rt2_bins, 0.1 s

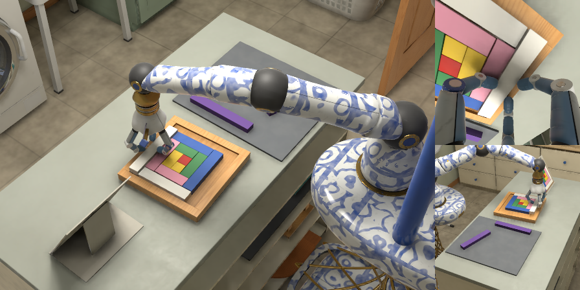R 609 281 43, 1 1 -100, 100 9 1, 35, tips 0 -26 133, 21 15 132, -21 14 132. Base. Camera -225 1037 1315, 41 -51 -75, -79 -62 -1

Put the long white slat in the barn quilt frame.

0 128 128 128 128 128 128 198 128 128 128 128 128 128 128 128 128 128 128 128
